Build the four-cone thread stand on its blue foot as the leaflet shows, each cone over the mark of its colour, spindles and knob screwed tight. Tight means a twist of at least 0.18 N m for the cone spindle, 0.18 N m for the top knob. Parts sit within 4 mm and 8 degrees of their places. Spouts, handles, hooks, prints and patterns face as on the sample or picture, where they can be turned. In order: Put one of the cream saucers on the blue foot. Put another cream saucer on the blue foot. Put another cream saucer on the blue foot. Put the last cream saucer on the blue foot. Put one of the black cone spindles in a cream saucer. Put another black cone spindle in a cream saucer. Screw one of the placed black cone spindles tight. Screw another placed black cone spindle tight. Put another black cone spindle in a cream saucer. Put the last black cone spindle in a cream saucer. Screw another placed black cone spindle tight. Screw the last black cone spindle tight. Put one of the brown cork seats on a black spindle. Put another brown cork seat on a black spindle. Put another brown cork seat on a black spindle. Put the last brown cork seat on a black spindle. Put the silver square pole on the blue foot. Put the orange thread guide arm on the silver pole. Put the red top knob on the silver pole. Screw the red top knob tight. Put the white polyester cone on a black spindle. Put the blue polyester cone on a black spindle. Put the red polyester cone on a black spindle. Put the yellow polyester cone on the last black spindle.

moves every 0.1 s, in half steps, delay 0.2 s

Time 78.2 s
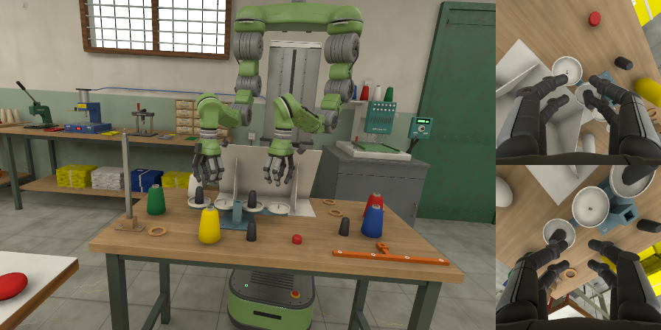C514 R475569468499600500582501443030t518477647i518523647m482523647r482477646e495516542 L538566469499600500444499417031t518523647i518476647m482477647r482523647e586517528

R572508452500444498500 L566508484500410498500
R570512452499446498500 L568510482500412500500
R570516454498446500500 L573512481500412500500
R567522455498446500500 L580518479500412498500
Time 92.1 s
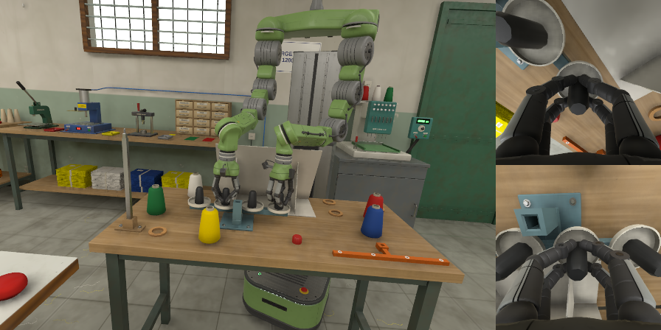C514 R488589478499600500400499506003t520490645i518509646m482510646r482486646e512509550 L538589476499600500569501572002t520508645i518490646m482488646r482513646e596525529

R500502498500608502500 L505500497498610500500
R500502498500608502500 L505500497499612498500m500522489
R500502498498608501500 L505500497499612498500
R499502498498608501500 L505500497498610500500
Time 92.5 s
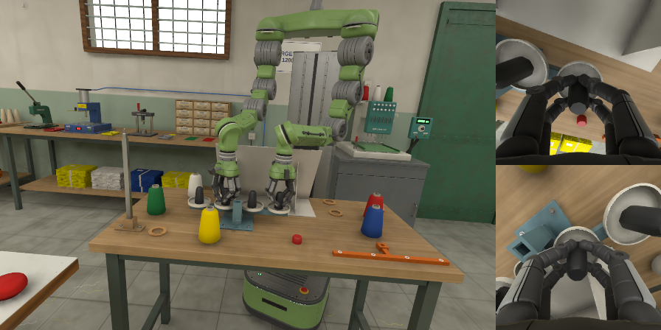C514 R488589479500600501424499565003t520490645i518509646m482510646r482486646e512510550 L538589476499600500599501515002t520507645i518489646m482489646r482512646e596525529

R499502498500608502500 L505500497498610500500
R499502498500608502500 L505500497499612498500
R499502498500608502500 L505500497499612498500
R497502497498608501500 L505500497498612500500
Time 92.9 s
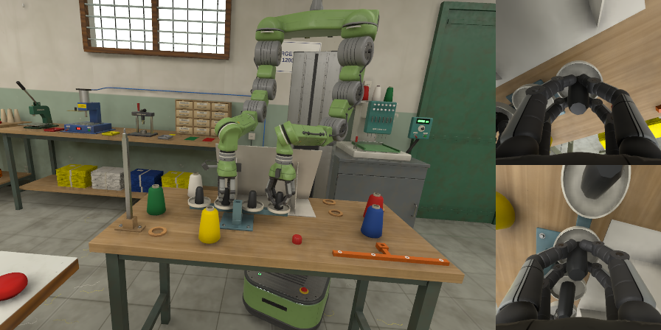C514 R488589479500600501499499600003t520491645i518510646m482510646r482486645e512512550 L538589476499600500575501434002t520507645i518489646m482489646r482512646e595524528

R497502497500610502500 L505500497498612500500
R497502497499610504500 L505500497498612500500
R497502497499608504500 L505500497498610500500
R497502497499608504500 L505500497496610499500
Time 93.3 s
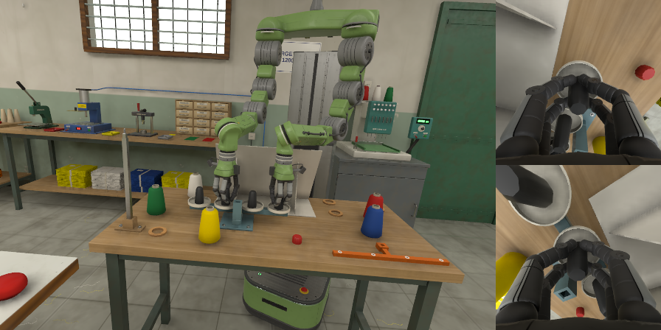C514 R488589479501600501568499573003t520491645i518510646m482511646r482487645e512513550 L538589476499600500506501400002t520507645i518489646m482489646r482512646e595523528

R496502499500608502500 L503500497496612499500
R494502499500608502500 L503500497498612500500
R494502499500608502500 L503500497498612500500
R496502499500608502500 L503500497498610500500
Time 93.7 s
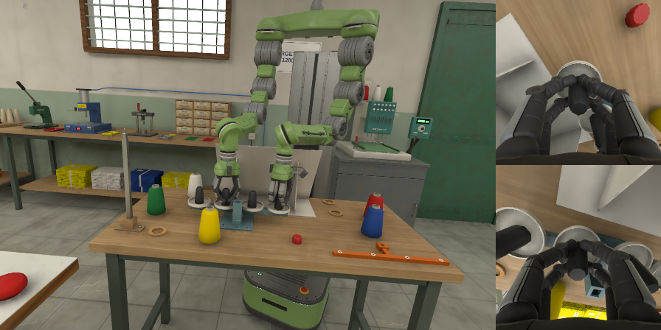C514 R488589479500600500600500507003t520491645i518510646m482511646r482487645e512515550 L538589476499600500434500425002t520507645i518489646m482489646r482512646e595523528

R496502499500608502500 L503500497498610500500
R496502501501608502500 L503500497498612500500
R496502501501608502500 L503500497498612501500
R496502501500610502500 L502500499498612501500
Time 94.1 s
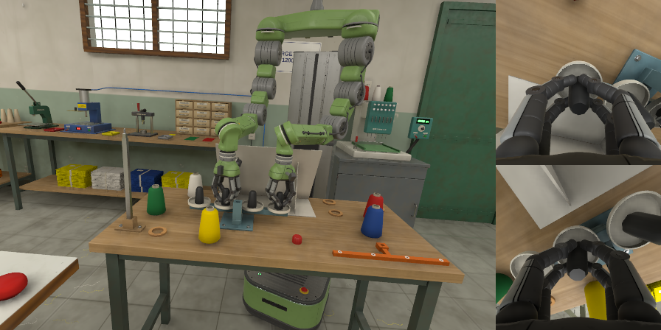C514 R488589478501600500577499436003t520491645i518510646m482511646r482487645e512516551 L538589476500600501400500492002t520507645i518490645m482489646r482513646e595522528

R496502501500608502500 L502500499498610500500
R496502501500608502500 L502500499496610499500
R496502501501608502500 L502500499498610500500
R497502503500608500500 L502498499498612500500
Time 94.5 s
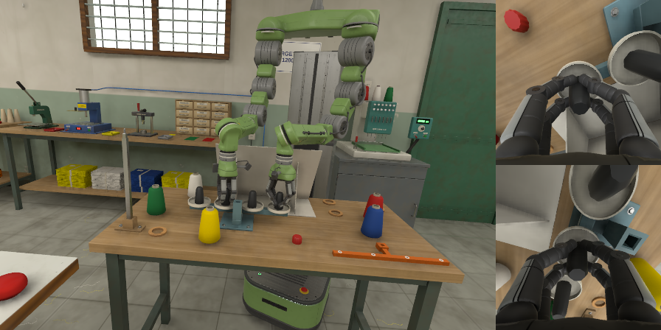C514 R488589478500600500512500401003t520491645i518510646m482510646r482486645e512516551 L538589476500600501424499564002t520508645i518490645m482490645r482513646e595521528

R497502503500600500500 L502498500498604500500
R497502503500566500500 L504498501498568501500
L504498501500530502500
R500500502500506502500
